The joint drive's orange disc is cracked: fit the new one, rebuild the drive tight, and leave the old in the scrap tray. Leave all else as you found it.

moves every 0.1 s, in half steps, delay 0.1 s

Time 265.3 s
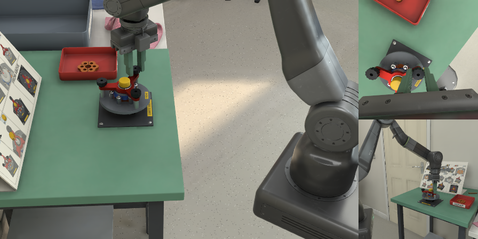C540 R475695527500600500584500554025e535581483

R502498500500616500500
R502498500500616500500
R502498500500614500500
R502498500500614500500
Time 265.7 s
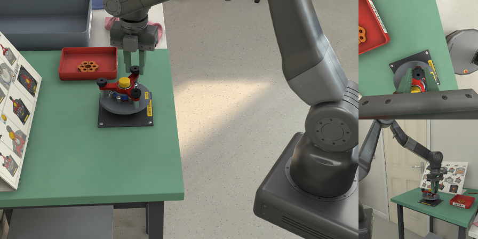C540 R475695527500600500591500459025e535581483

R502498500500616500500
R502498500500616500510
R502498500500616500506
R502498500500598500500
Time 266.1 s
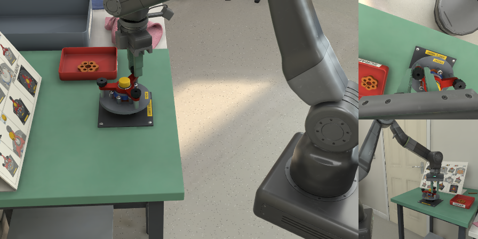C540 R475695527500600500537500407025e535581483

R502498500500516500500
R502500500500430500500
R502500498500392500500
R502498498500384500500
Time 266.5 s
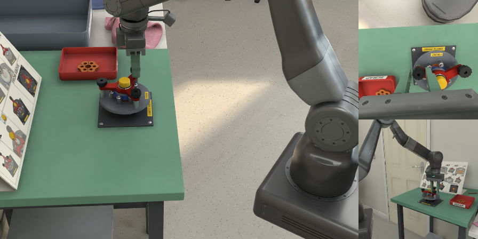C540 R475695527500600500533500406031e535581483

R502498500500384500500
R502498500500386500500
R502500500500386500500
R502500500500384500500
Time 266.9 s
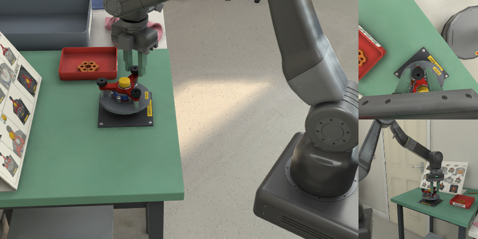C540 R475695527500600500590500456031e535581483

R502498500500384500500
R502498500500386500500
R502498500500386500500
R502498498500384500500
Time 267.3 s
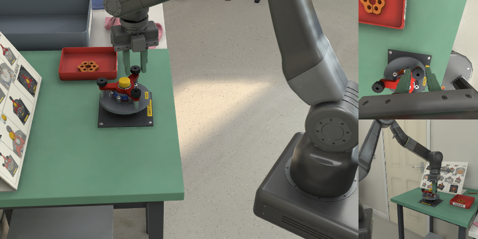C540 R475695527500600500586500551031e535581483

R502498498500384500500
R502500500500386500500
R502500500500386500500
R502498500500384500500
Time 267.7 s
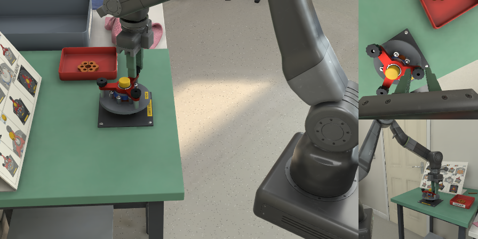C540 R475695526500600500525500597031e535581483

R502498500500384500500
R502498500500386500500
R502498500500386500500
R502498500500384500500
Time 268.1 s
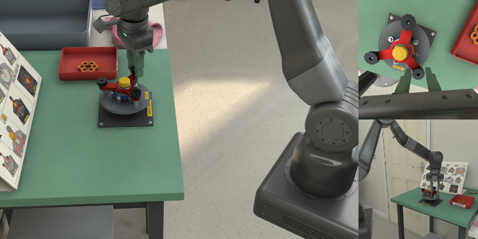C540 R475695527500600500432500574031e535581483

R502500500500384502500
R502500498500386502500
R502498498500386500500
R500498500502386500500
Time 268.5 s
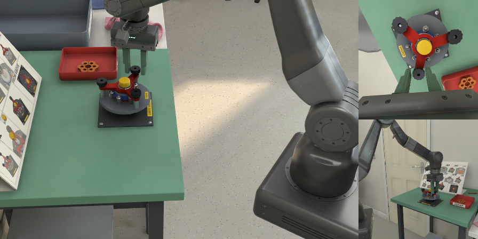C540 R475695526500600500400500505031e535581483

R500498500500386500500
R502498500500392500489
R502498500500434502500
R504498499500478500500
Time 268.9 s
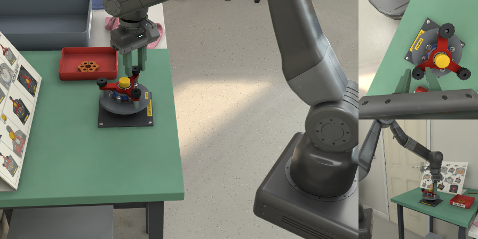C540 R475695527500600500431500428031e535581483

R502498500
hold
hold
hold
hold
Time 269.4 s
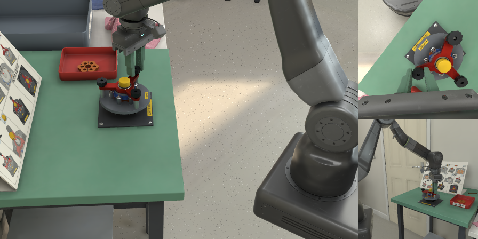C540 R475695526500600500438500421025e535581483

R502500500500550502500
R502500500500598502500
R502500500500614500500
R502500500500614500500
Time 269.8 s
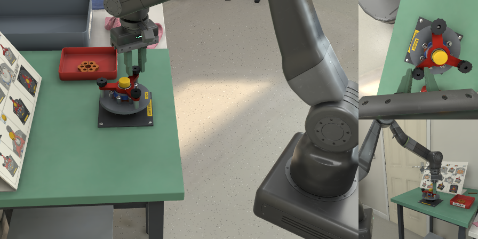C540 R475695526500600500405500469025e535581483

R502500500500614500500
R502500500500616500500
R502500500500616500500
R502500500500616500500
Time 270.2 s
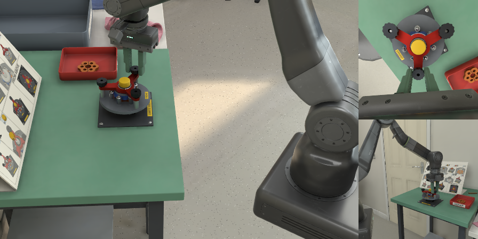C540 R475695526500600500410500544025e535581483

R502500500500616500500
R504500499500614500500
R504500499500614500500
R504500499500616500500
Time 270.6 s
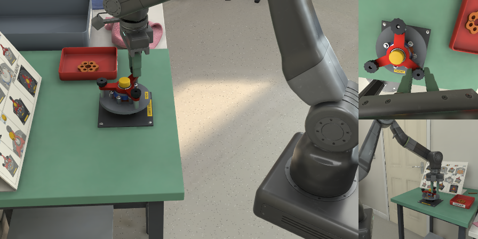C540 R475695527500600500488500599025e535581483

R504500499500616500500
R504500499500614500500
R504500499500614500500
R502500500500616500500
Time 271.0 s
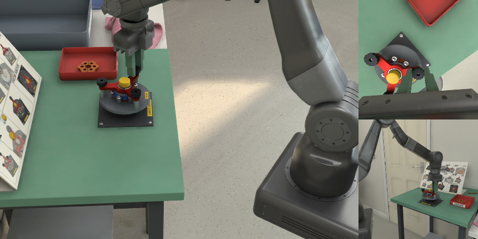C540 R475695527500600500561500579025e535581483

R502500500500616500500
R502500500500614500500
R502500500500614500500
R502500500500616500500
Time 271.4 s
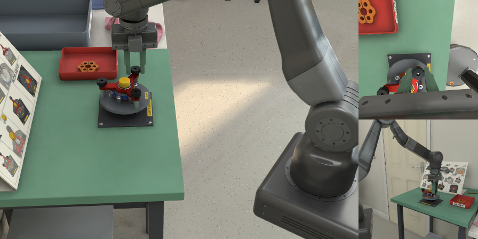C540 R475695527500600500600500503025e535581483

R502500500500616500500
R502500500500616502500
R502500500500614500500
R502500500500614500510
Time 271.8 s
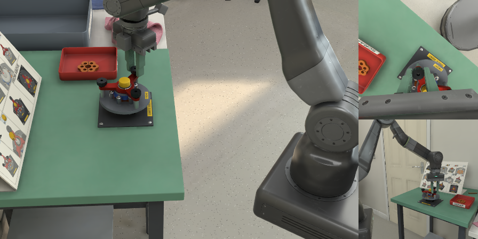C540 R475695527500600500565500424025e535581483

R502500500500616500506
R502500500500600500500
R502500500500516500500
R502500500500430500500
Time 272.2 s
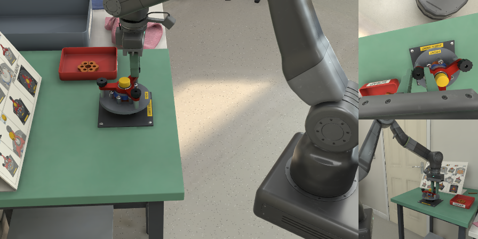C540 R475695527500600500498500400031e535581483

R502498500500392502500
R502498498500384502500
R502498500502384500500
R502498500502386500500
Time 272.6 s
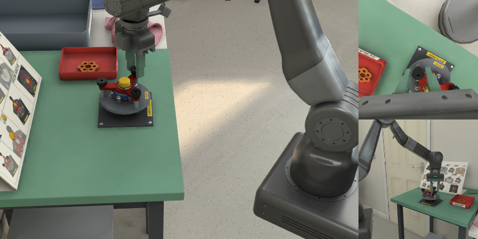C540 R475696527500600500578500437031e535581483

R502500500500386500500
R502498500500384500500
R502498500500384500500
R502498498500386500500
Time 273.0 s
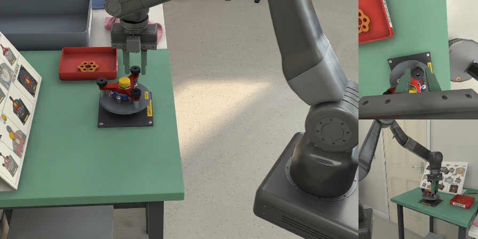C540 R475696527500600500598500521031e535581483

R502498498500386500500
R500498500500384500500
R502500500500384500500
R502500500500386500500
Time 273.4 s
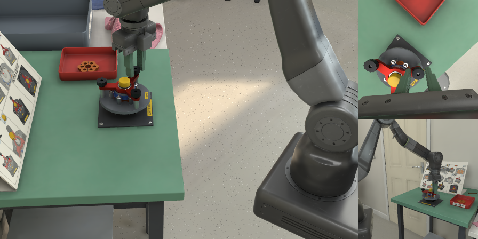C540 R475696527500600500546500589031e535581483

R502498500500386500500
R502498500500384500500
R502500500500384500500
R502500500502386500500
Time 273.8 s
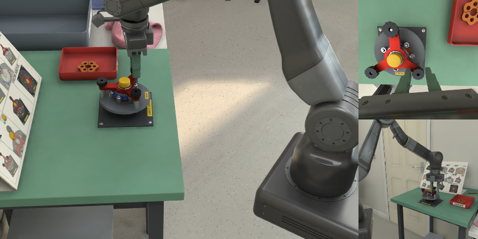C540 R475696527500600500470500595031e535581483

R502498500502386500500
R502498498500384500500
R502498500500384500500
R502498500500386500500
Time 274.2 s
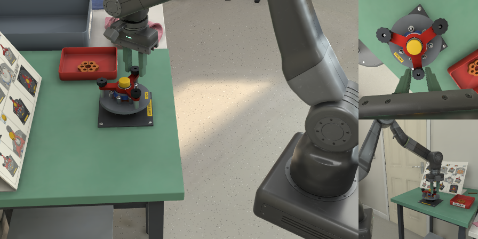C540 R475696526500600500407500537031e535581483

R502498500500386500500
R502498500500386500485
R502500500500386500500
R502500498500400500500
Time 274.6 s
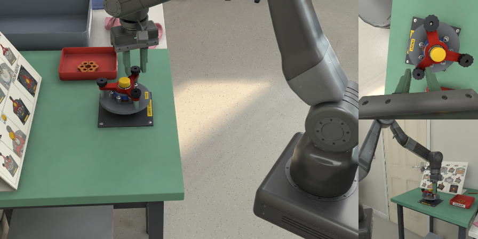C540 R475695527500600500412500452031e535581483

R502498498500482502500
R502498500500570500500
R502498500498610500500
R502498500500616502500
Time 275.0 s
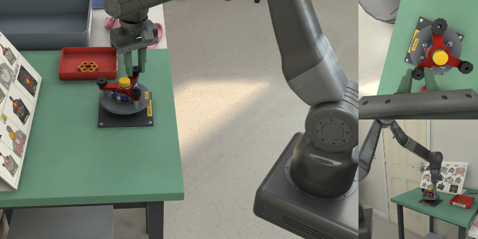C540 R475696526500600500405500469025e535581483

R502498500500616500500
R502498500500616500500
R502498500500616500500
R502498500500616500500
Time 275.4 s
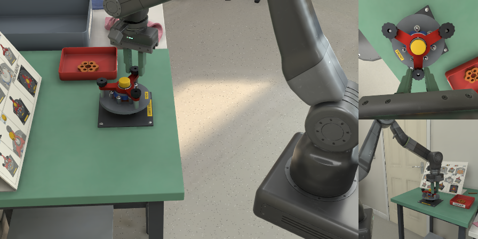C540 R475696526500600500416500555025e535581483

R502498500500616500500
R502498500500616500500
R502498500500616500500
R502498500500616500500
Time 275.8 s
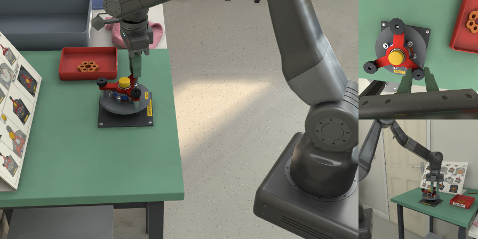C540 R475696527500600500479500598025e535581483

R504498499500616500500
R504498499500616500500
R504498499500614500500
R502498500500614500500
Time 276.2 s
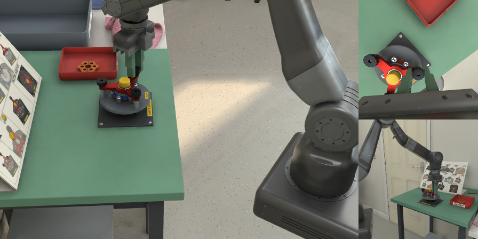C540 R475696527500600500563500578025e535581483

R502498500500616500500
R502498500500616500500
R502498500500618500500
R502498500500618500500
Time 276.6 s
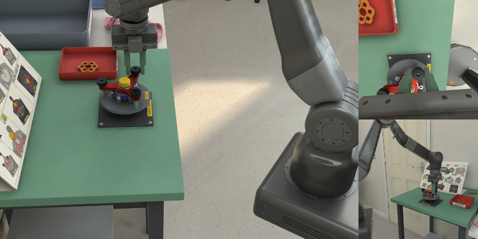C540 R475696527500600500600500502025e535581483

R502498500500618500500
R502498498500618500500
R502498498500618500500
R502498500500610500500
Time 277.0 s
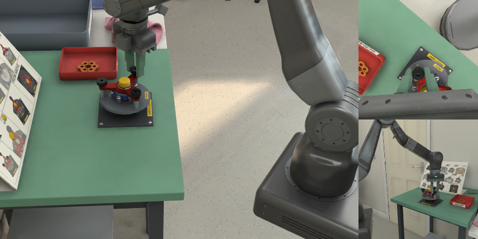C540 R475696526500600500555500417025e535581483

R502498500500568500500
R502498500500526500500
hold
hold
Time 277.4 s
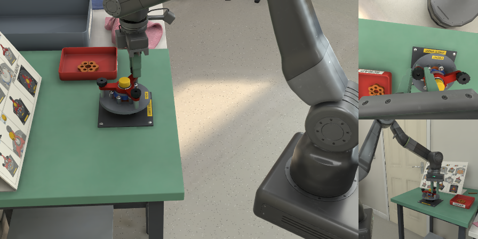C540 R475696527500600500528500404025e535581483

R502500500500524502500
R502500500500544500500
R502498500500532500500
hold
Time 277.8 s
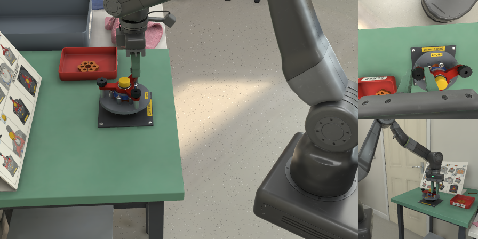C540 R475696527500600500509500400025e535581483

hold
R502498500500502500510
hold
hold
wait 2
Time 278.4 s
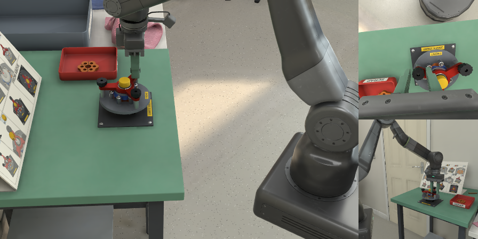C540 R475696527500600500507500400034e535581483

hold
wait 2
R502474500
R504448497500494500536
R511430492500460500500
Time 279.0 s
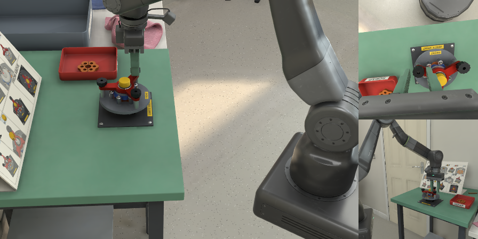C540 R475692527500600500507500400034e536581483

R522426483500424500500
R543432465500406500500
R563444450500398500500
R572454443500394500500
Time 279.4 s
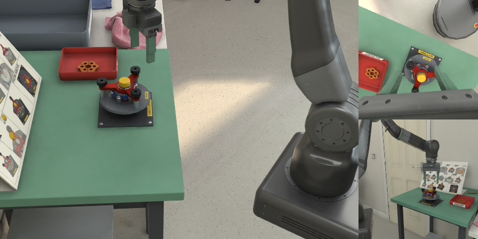C540 R482677521500600500561500421070e547574477

R576462442500394500500
R574464442500396500500
R571466445500402498500
R556472457500424498500
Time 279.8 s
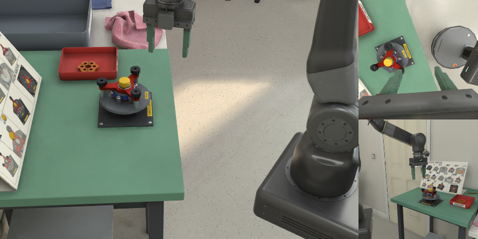C540 R498668508499600500599501489070e567567468

R538482470500448498500
R518492485500474498500
R505498495498492500500
hold
